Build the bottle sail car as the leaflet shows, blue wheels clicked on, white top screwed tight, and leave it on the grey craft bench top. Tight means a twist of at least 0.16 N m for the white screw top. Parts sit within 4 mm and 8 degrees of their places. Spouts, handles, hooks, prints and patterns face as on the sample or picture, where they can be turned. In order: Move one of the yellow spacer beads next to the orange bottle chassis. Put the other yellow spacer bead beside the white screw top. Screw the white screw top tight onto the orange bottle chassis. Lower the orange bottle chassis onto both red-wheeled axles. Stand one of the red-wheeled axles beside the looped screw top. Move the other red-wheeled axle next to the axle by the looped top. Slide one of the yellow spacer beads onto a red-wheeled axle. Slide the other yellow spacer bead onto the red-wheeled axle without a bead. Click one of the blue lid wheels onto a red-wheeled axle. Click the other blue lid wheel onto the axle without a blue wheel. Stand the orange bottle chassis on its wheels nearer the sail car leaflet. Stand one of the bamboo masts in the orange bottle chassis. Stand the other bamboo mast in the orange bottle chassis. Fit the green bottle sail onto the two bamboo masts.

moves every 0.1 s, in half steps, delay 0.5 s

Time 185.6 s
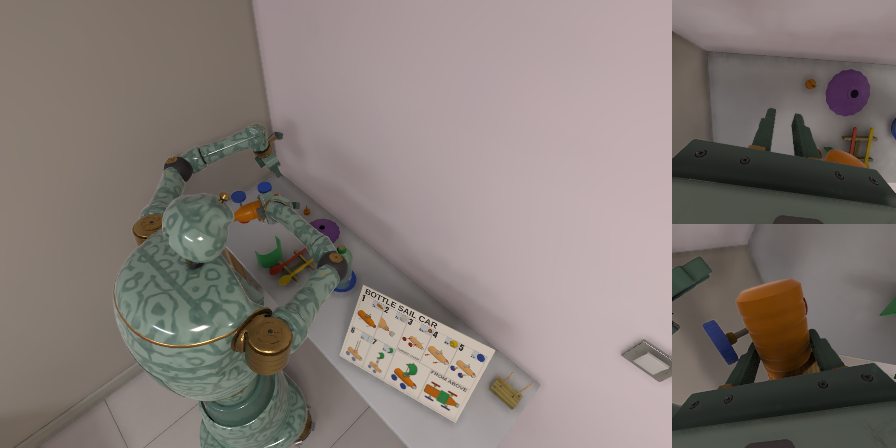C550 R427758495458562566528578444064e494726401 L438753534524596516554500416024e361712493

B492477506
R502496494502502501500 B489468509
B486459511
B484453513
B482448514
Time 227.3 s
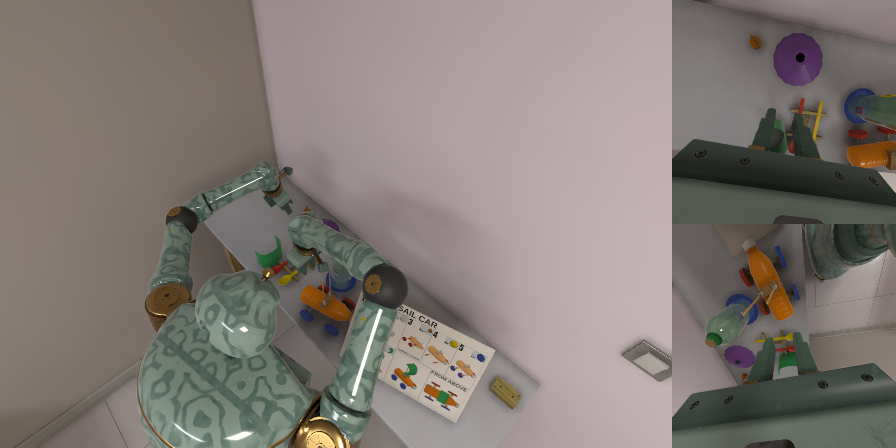C550 R474735407496599511426504432026e521662346 L452753483523596518563500422024e380712434

R499500499
R501498499500500500500
hold
hold
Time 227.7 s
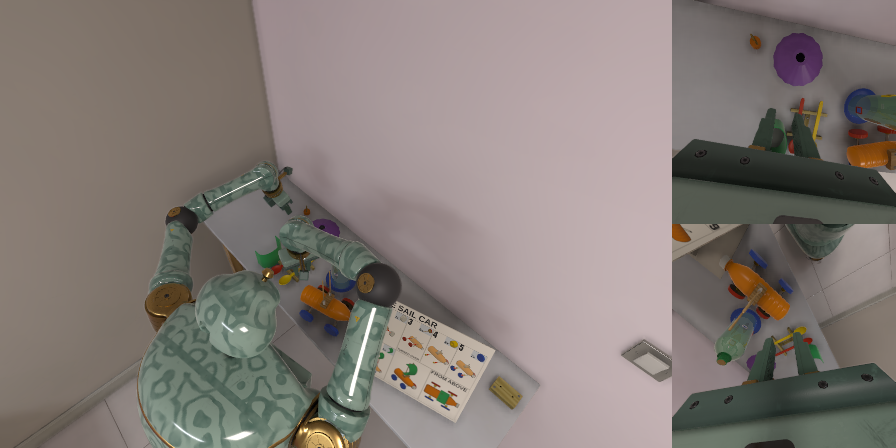C550 R470736406497599514408503461026e518661347 L452753483523596518563500422024e380712434

B502503501
B506509503
B510515505
B513521507
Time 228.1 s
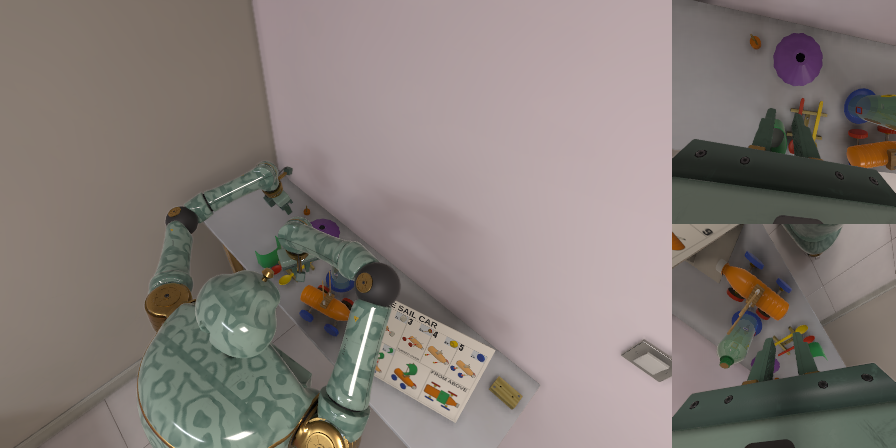C550 R469736406497599514406502466026e517660347 L452753483523596518563500422024e380712434

B517527509
B520531511
B522534512
B523537513
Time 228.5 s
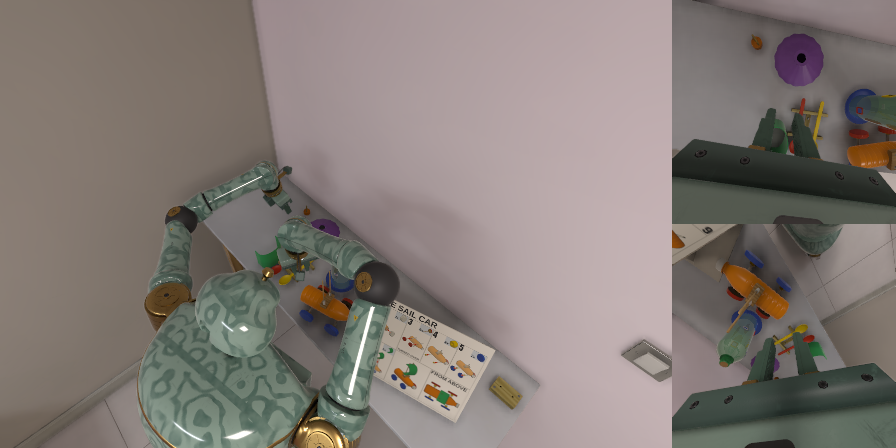C550 R469736406497599515406503465026e516660349 L451752484522596519563500423024e378712436

B524538513
B524538513
B523537512
B522535512
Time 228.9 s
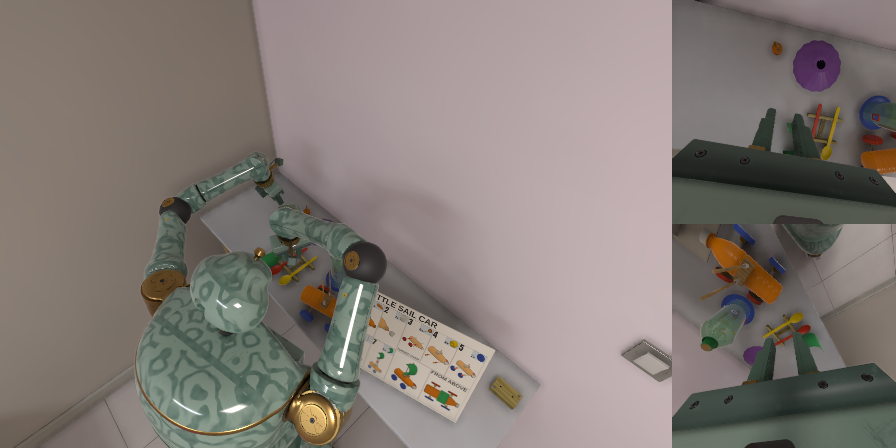C550 R461736420497599514407503463026e511660362 L441752497522596519565500424024e371712446

B520531511
B517527510
B514523508
B511517506
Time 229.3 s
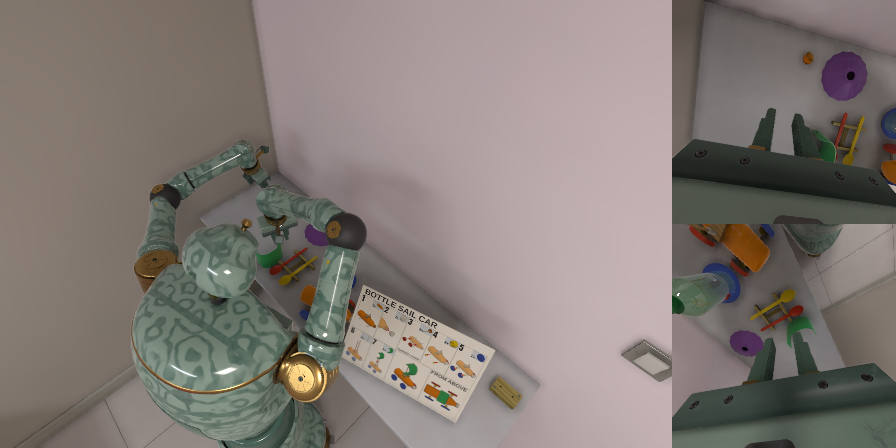C550 R449736438496599514409503459026e501660382 L427753515521596520568500427024e358712461

B507511503
hold
hold
hold
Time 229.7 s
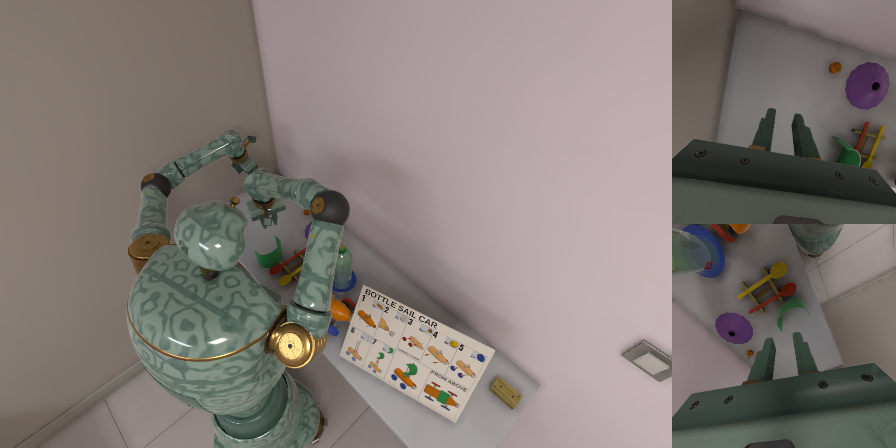C550 R440736452496599514410503457026e493660399 L415753528521596520570500429024e347712473

R502488499497506500500
R503478503493514501500e501502502
R504466505489528502500e505510506
R508464503483540504500e505518512
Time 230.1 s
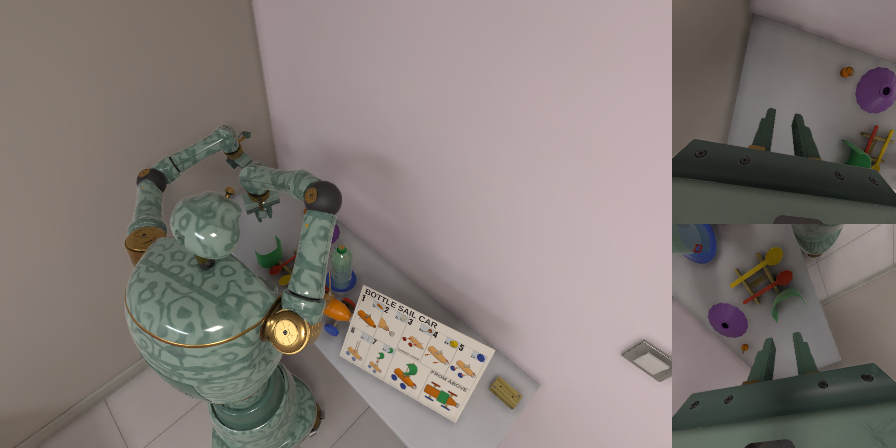C550 R435737460496599514411503455026e489660406 L409753535520596521571500430024e343712478

R510476505478550505500e504532520
R511494506475554505500e504542526
R509520508474556504500e505554530
R510544505474558504500e512570535
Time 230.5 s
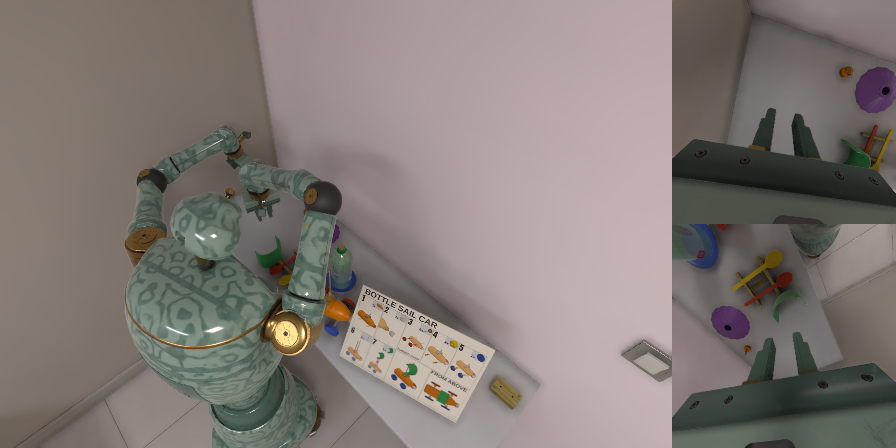C550 R436734459496599512409501460026e489660406 L409753534520596521571500430024e343712478

R507566505474558504500e515580532
R508580506475558505500e518590530 Le500502500
R507596508475554505500e518600524
R507608505477550504500e517610520
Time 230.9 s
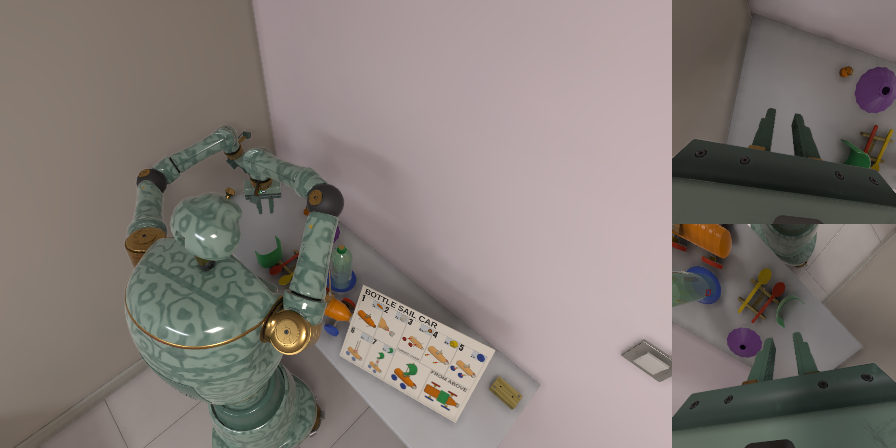C550 R437729461494600498400494493026e490666409 L409753534520596521571500430024e343712478

R504614502481542503500e510602512
R500614500487534503500e508600506
R497598497491524502500e501580502
R495582494494516500500
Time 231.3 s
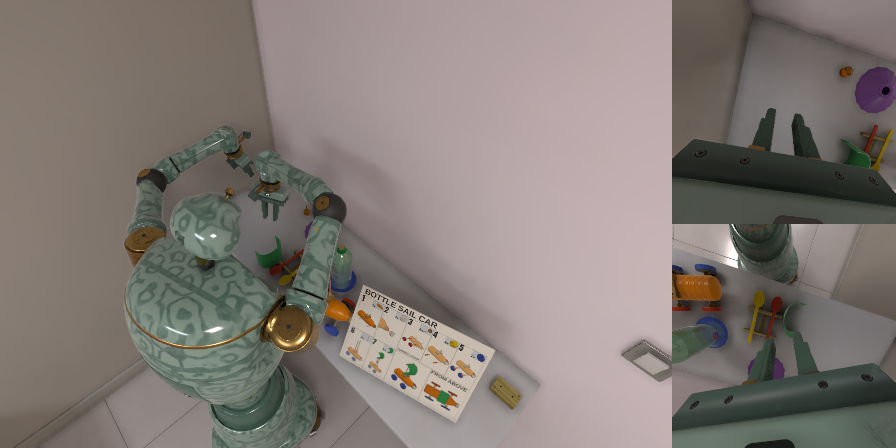C550 R439742462486598483407493536026e493682416 L409753534520596521571500430024e343712478

R493552495497508500500
R495530494
R497512497
hold
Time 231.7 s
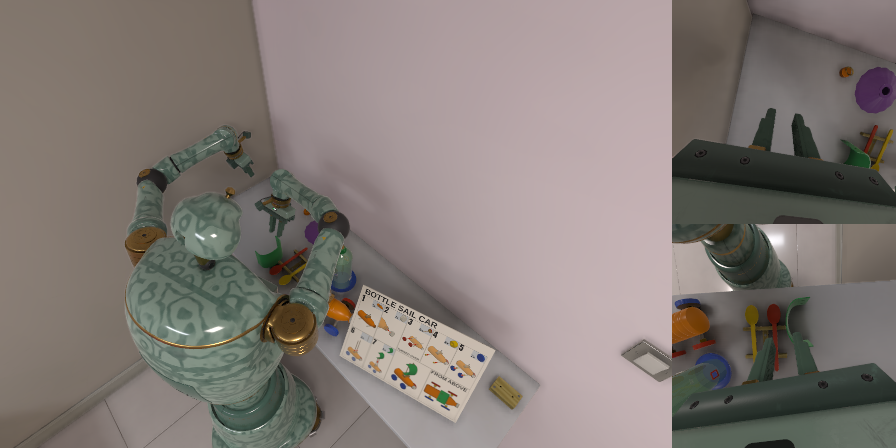C550 R440765463477594474423498564026e495704419 L409753534520596521571500430024e343712478

hold
hold
hold
R499506496501502502500
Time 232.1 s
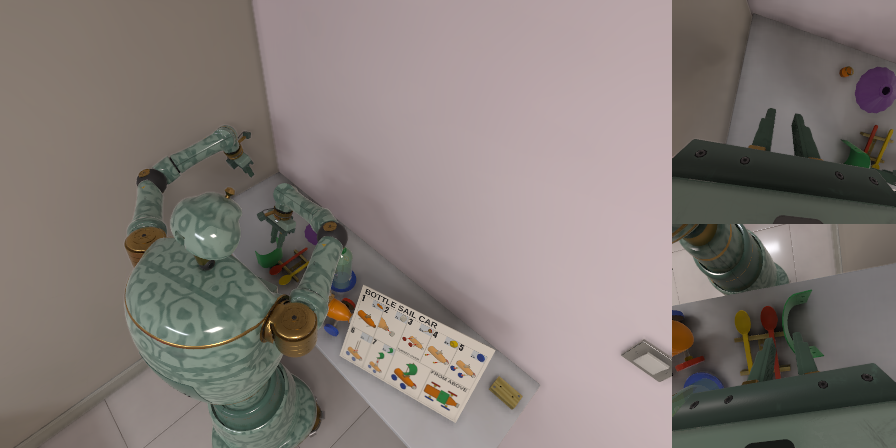C550 R439778463474593472428501570026e494713419 L409753534520596521571500430024e343712478

R496516493
R494530490500502500500
R490538488500502500500
R488540486
R490534488
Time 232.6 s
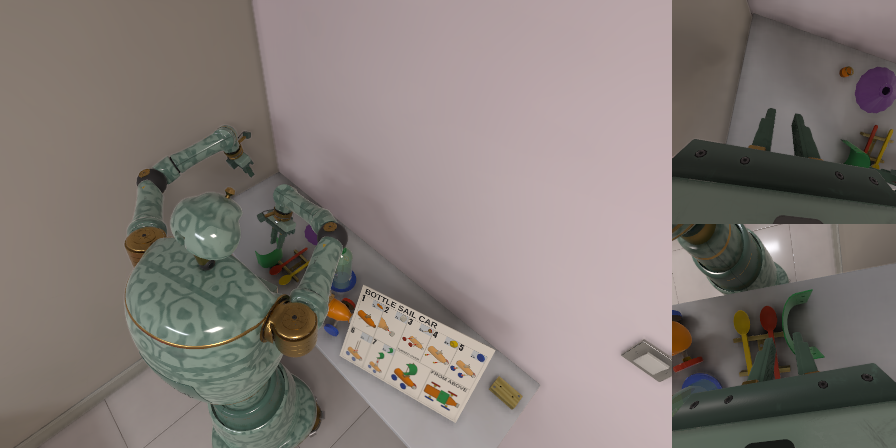C550 R439779463474593473428500570026e494714419 L409753534520596521571500430024e343712478

R493522492
R496514495
hold
hold
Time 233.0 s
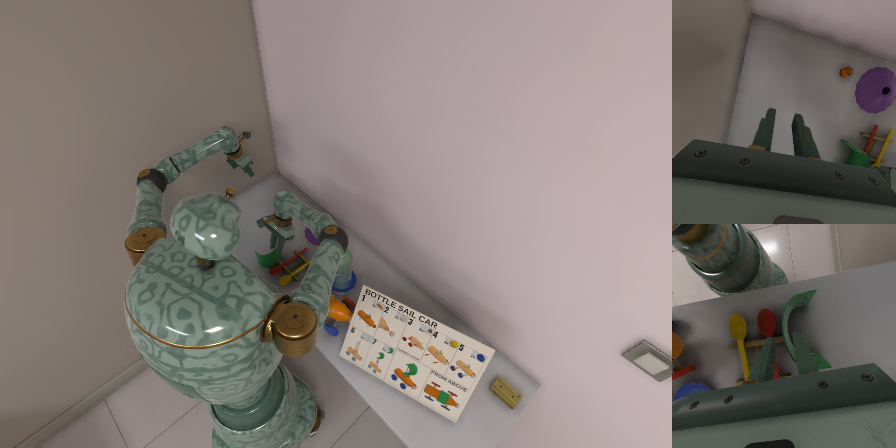C550 R438786461473593474429500571026e495717418 L409753534520596521571500430024e343712478

R499498498502500499497
hold
R502498499500500500497
hold
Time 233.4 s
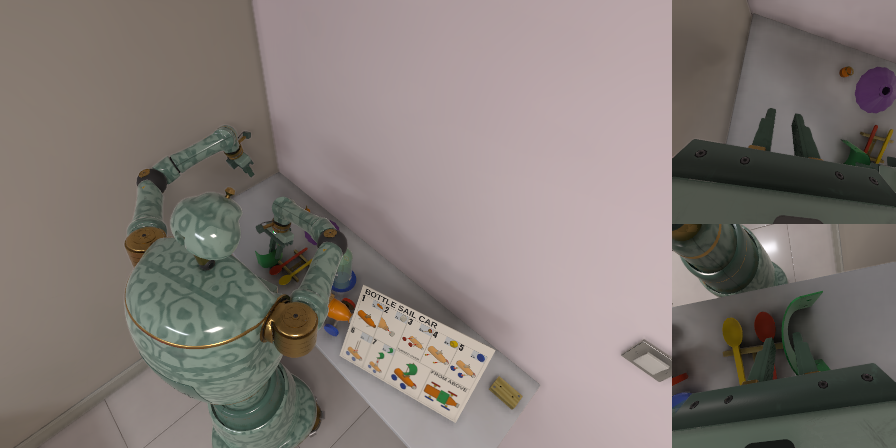C550 R436790459473593474429500571026e494721418 L409753534520596521571500430024e343712478

R500500500500500500497
hold
R499498498500500500497
hold
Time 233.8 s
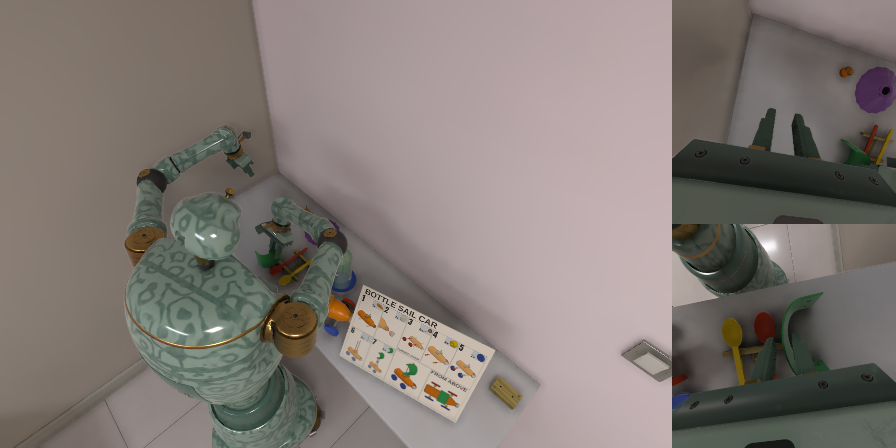C550 R436790459474593474429500571020e494721418 L409753534520596521571500430024e343712478

R502498499500500500497
hold
R500500500500500500497
hold
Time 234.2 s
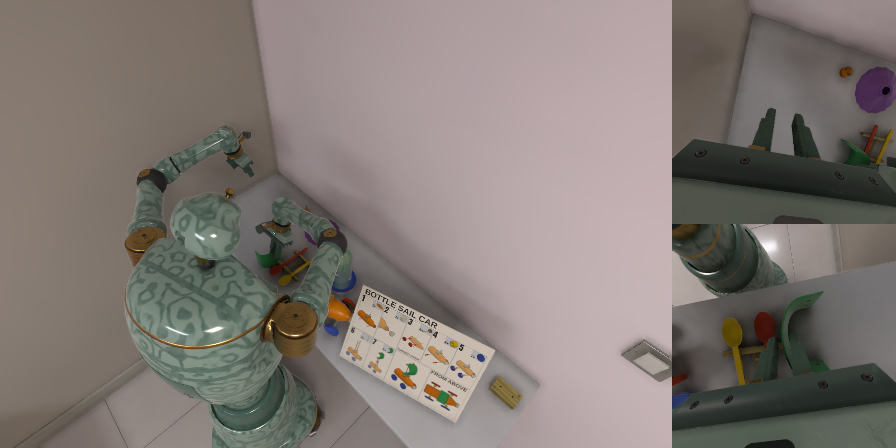C550 R436790459473593474429500571014e494721418 L409753534520596521571500430024e343712478

R499500498500500500497
hold
hold
hold
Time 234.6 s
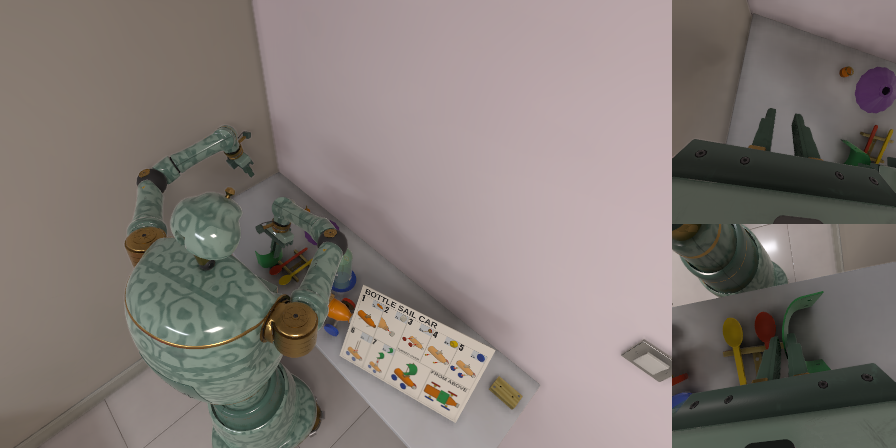C550 R437790459473593474429500571006e494721418 L409753534520596521571500430024e343712478

hold
R500492500500500500507
R500482500
R498466501502500499500
R500452503504498499500
R512438505510496497500
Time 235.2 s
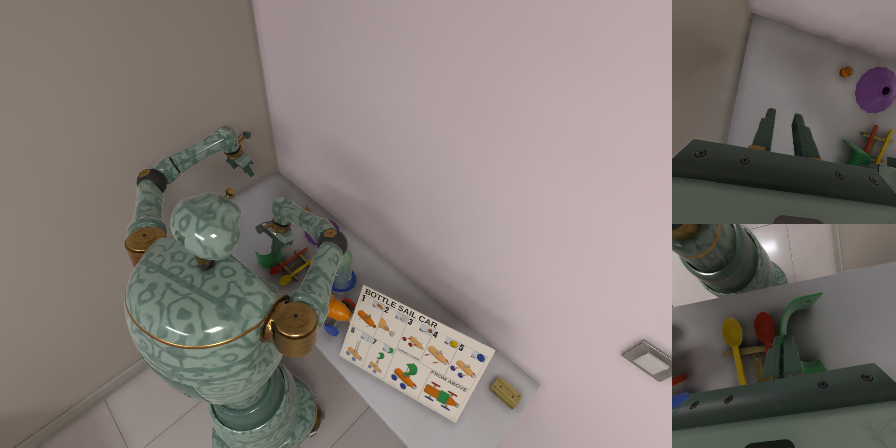C550 R436790459473593474429500571003e494721418 L409753534520596521571500430024e343712478

R528428508519492492500
R547420512531486487500
R563418515541482483500
R572418517548480480500
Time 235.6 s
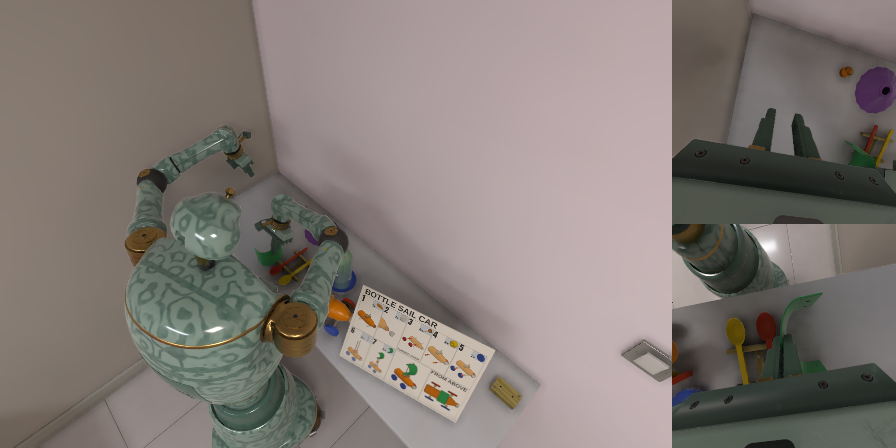C550 R436785460474593475429499571003e495718418 L409753534520596521571500430024e343712478

R574416518551478477500
R575416523553478476500
R573416524556478476500
R572418522556478476500
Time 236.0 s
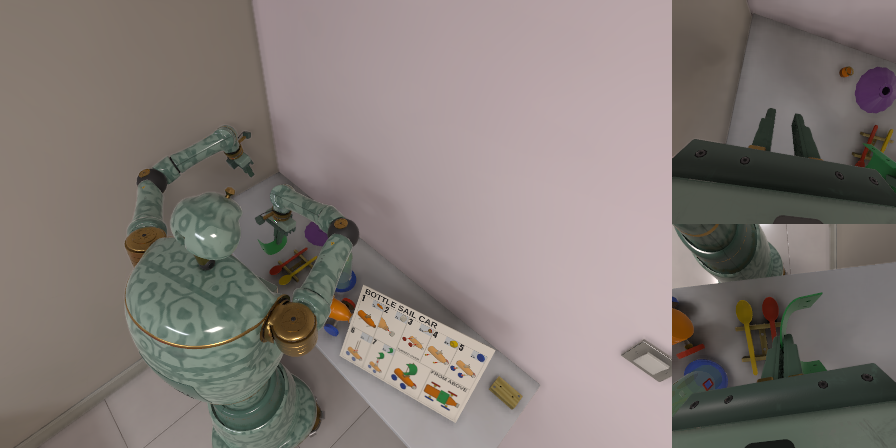C550 R444770462482598490424492564003e502707417 L409753534520596521571500430024e343712478

R572416522554478477500
R572416522554478477500
R571420521554478477500
R568420521554478474500
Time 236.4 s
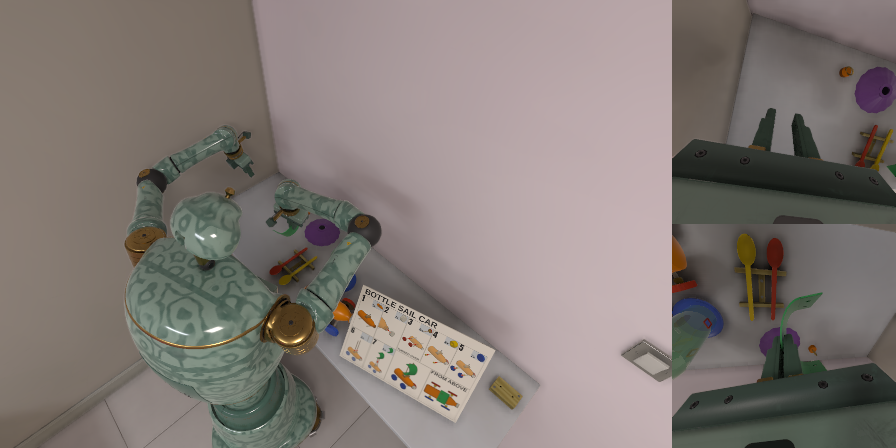C550 R459752466497596527413484547003e516693408 L409753534520596521571500430024e343712478

R567422519553478476500
R560430517548480480500
R551442514542482482500
R536458508531488487500
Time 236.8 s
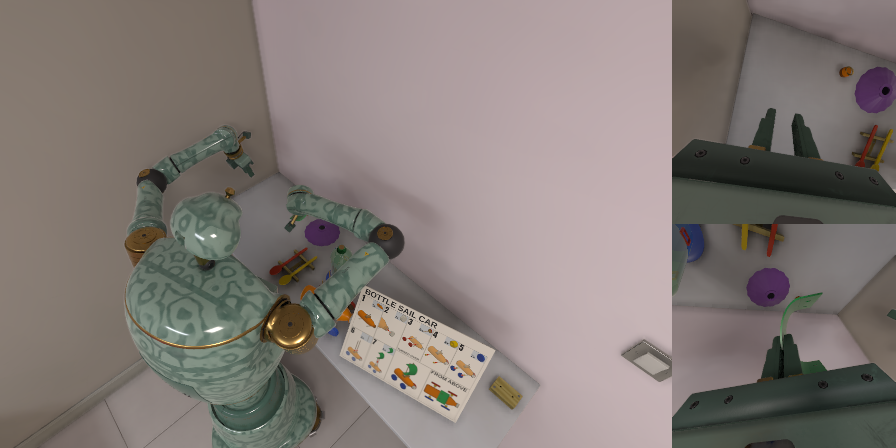C550 R475734471504577563404485525003e529688395 L409753534520596521571500430024e343712478

R522474505520492493500
R510486502510496497500
R504496502
hold
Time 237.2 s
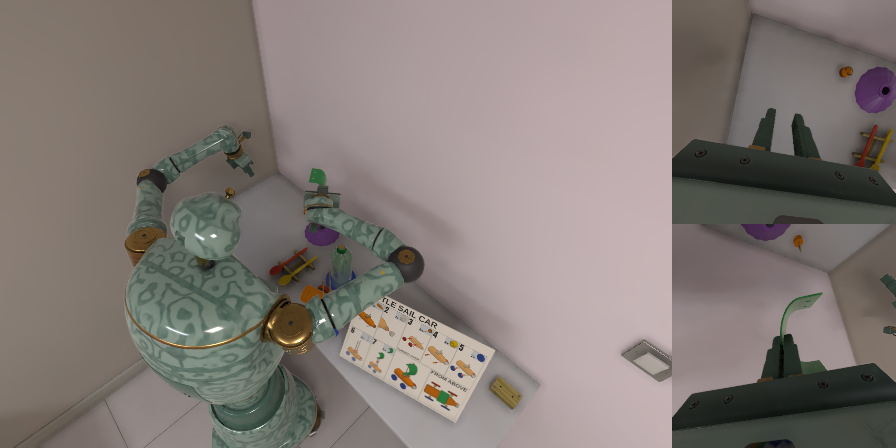C550 R488719475503548587400496506003e540693381 L409753534520596521571500430024e343712478

hold
hold
hold
R497500500
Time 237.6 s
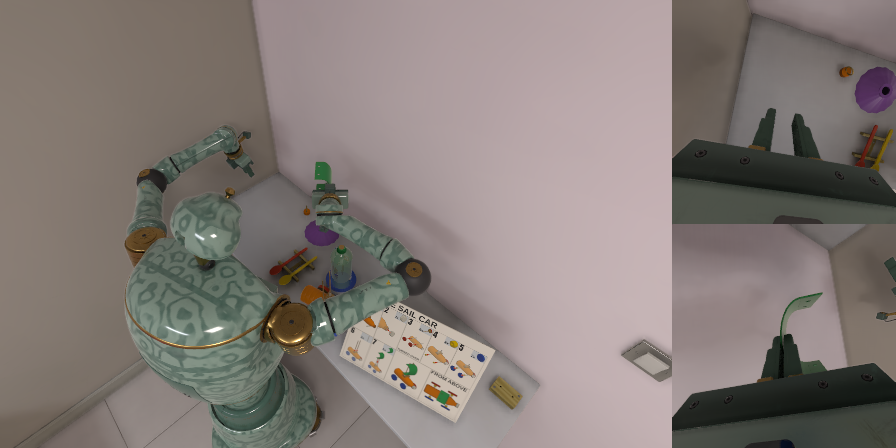C550 R493714476501536593400501501003e544697374 L409753534520596521571500430024e343712478

hold
R498500501
R500500500
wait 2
B498501497
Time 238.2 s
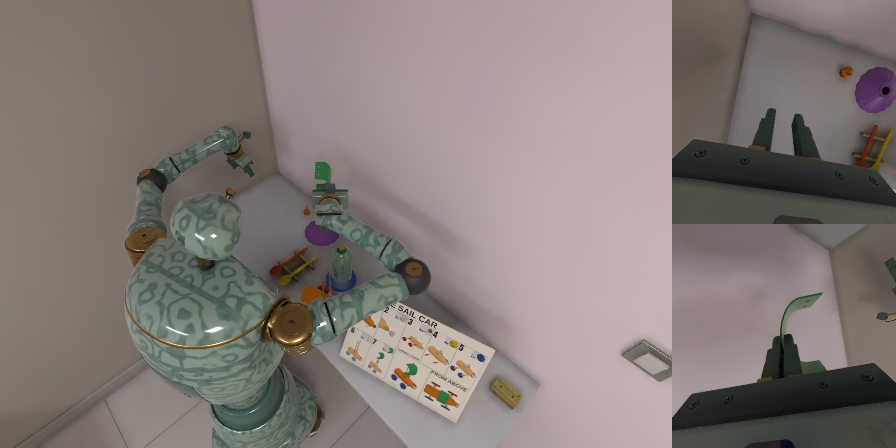C550 R492714476501537593400501501003e544697374 L409753534520596521571500430024e343712478

B492503487
B483506472
B474509457
B467511445
B462513436
